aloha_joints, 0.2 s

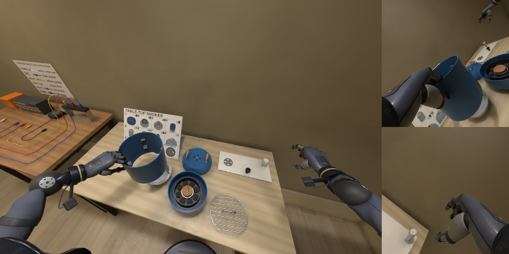R joints -26 65 9 113 6 -19 60, 522 -436 260, 57 0 -82, 82 1 57, 42, tips 15 8 125, 15 86 125, 6 44 74, -10 40 66, -21 40 59. L joints -33 40 31 123 96 -50 -54, 394 328 255, 40 -29 -87, -66 57 -49, 0, tips 16 -40 122, 20 -53 124, 3 -50 124, -12 -55 120, -26 -69 109. Torso joints 803. Base. Head 6 43. Camera 134 9 761, 73 7 -68, 10 -99 0
[-0.583, 0.698, 0.546, 2.148, 1.676, -0.880, -0.937, 0.00, 0.016, -0.040, 0.122, 0.020, -0.053, 0.124, 0.003, -0.050, 0.124, -0.012, -0.055, 0.120, -0.026, -0.069, 0.109, -0.461, 1.132, 0.163, 1.971, 0.101, -0.334, 1.039, 0.44, 0.015, 0.008, 0.125, 0.015, 0.086, 0.125, 0.006, 0.044, 0.074, -0.010, 0.040, 0.066, -0.021, 0.040, 0.059, 0.803, 0.000, 0.000, 0.000, 0.101, 0.744]

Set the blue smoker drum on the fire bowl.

[-0.493, 0.755, 0.417, 2.170, 1.752, -0.959, -1.015, 0.00, 0.023, -0.083, 0.091, 0.019, -0.030, 0.112, 0.005, -0.037, 0.116, -0.012, -0.053, 0.119, -0.026, -0.068, 0.109, -0.466, 1.131, 0.167, 1.971, 0.101, -0.331, 1.039, 0.44, 0.015, 0.007, 0.125, 0.015, 0.086, 0.125, 0.006, 0.044, 0.074, -0.010, 0.040, 0.066, -0.021, 0.040, 0.059, 0.804, 0.000, 0.000, 0.000, 0.101, 0.744]
